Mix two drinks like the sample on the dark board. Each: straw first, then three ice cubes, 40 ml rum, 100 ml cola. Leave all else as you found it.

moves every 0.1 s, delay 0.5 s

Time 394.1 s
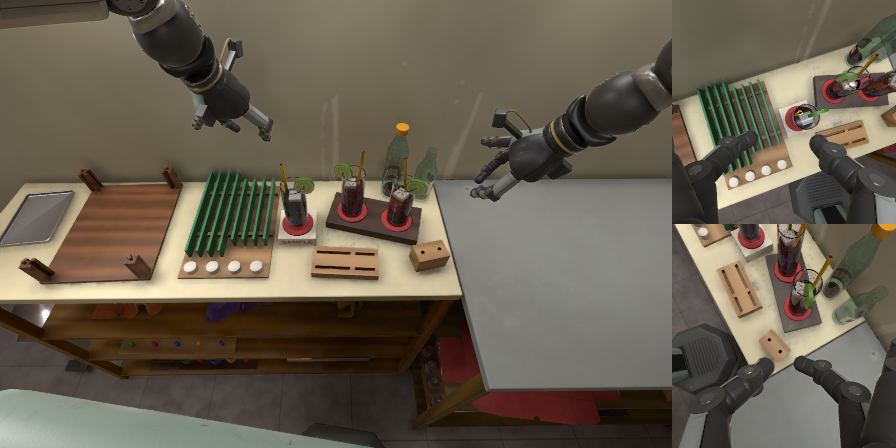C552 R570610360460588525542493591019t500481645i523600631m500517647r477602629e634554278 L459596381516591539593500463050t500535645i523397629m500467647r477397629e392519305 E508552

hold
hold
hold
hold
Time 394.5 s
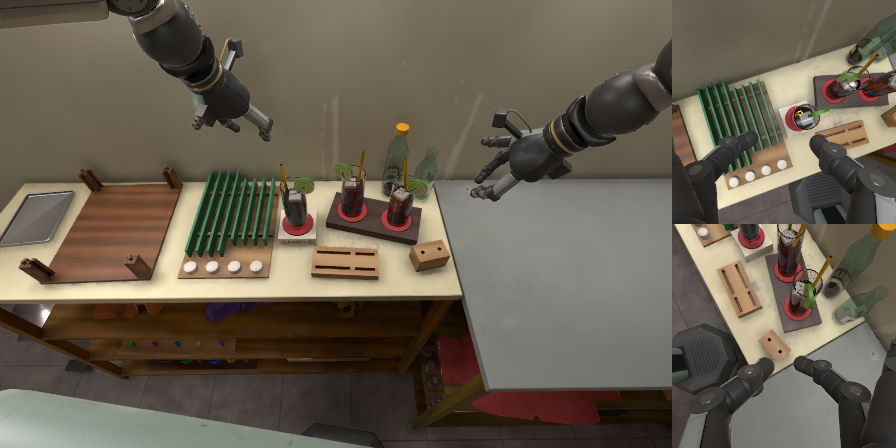C552 R571610360460588525542493591019t500481645i523600631m500517647r477602629e634554278 L459596381516591539593500463050t500535645i523397629m500467647r477397629e393519305 E508552

hold
hold
hold
hold
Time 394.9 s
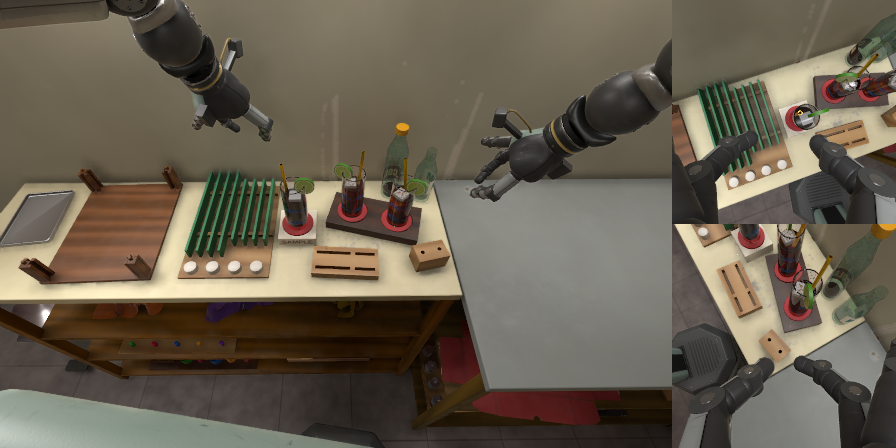C552 R571610360460588525542493591019t500481645i523600631m500517647r477602629e634554278 L459596381516591539593500463050t500535645i523397629m500467647r477397629e393519305 E508552

hold
hold
hold
hold
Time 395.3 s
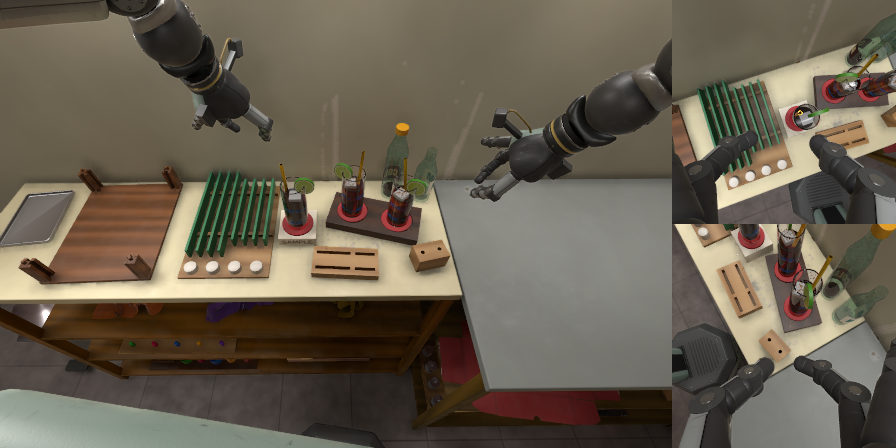C552 R571610360460588525542493591019t500481645i523600631m500517647r477602629e634554278 L459596381516591539593500463050t500535645i523397629m500467647r477397629e393519305 E508552

hold
hold
hold
Rt500498500m500502500
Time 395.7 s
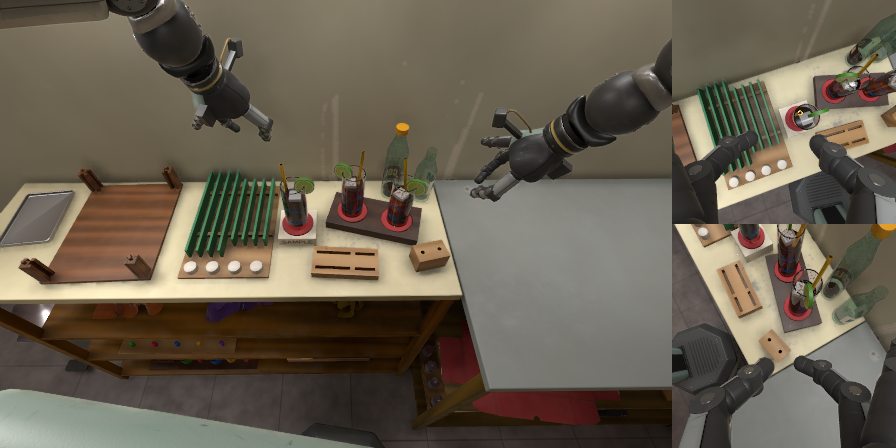C552 R571610360460588525542493591019t500481645i523600631m500517647r477602629e634554278 L459596381516591539593500463050t500535645i523397629m500467647r477397629e393519305 E508552

Rt500495500m500505500
Rt500491500m500509500
Rt500489500m500511500
Rt500488500m500512500
